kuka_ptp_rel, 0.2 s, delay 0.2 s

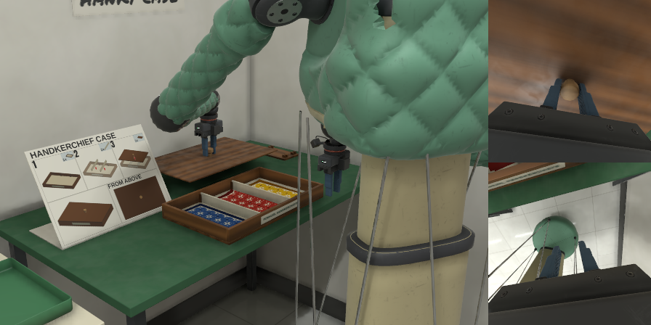R joints 6 33 -59 130 22 -103 38, 349 -62 113, 0 0 -100, 49 -87 0, 35. L joints 47 21 -53 64 46 -86 61, 910 177 98, 0 1 -100, 50 -87 -1, 31. Torso joints 944. Base. Camera -1038 705 726, 90 -31 -32, -33 -94 -1

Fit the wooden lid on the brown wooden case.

R: PTP_REL {A1 0.00, A2 -0.01, A3 -0.01, A4 -0.14, A5 0.00, A6 0.12, A7 -0.05}
L: PTP_REL {A1 -2.39, A2 0.76, A3 -0.41, A4 5.80, A5 -1.01, A6 -1.55, A7 3.95}
L: GRIP(21.5)
SET_torso({t1 1.0})
